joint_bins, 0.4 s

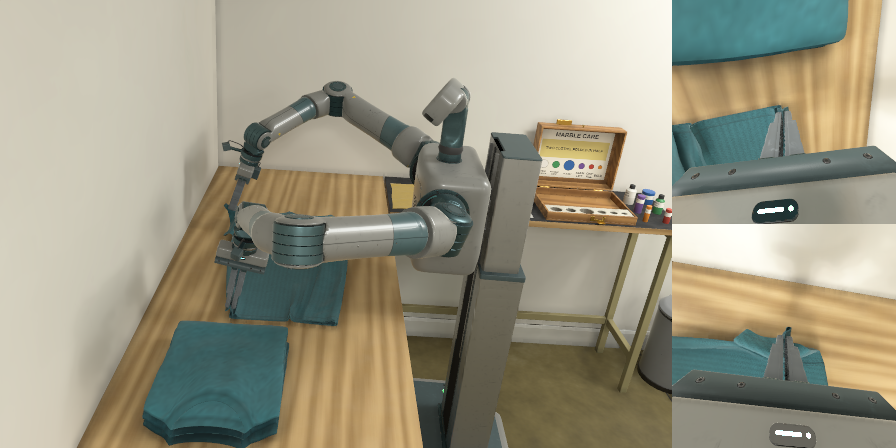R joints 110 44 -117 100 -93 64 -127, 700 -278 91, 31 1 -95, 6 -100 0, 4. L joints 105 43 -114 115 -97 70 -14, 600 220 42, 20 1 -98, 98 5 20, 4. Torso joints 601. Base. Camera 294 1627 977, 3 -90 -44, -100 -6 6

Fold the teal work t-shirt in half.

141 148 127 174 101 132 161 12 131 133 127 153 102 131 154 0 128 128 128 128
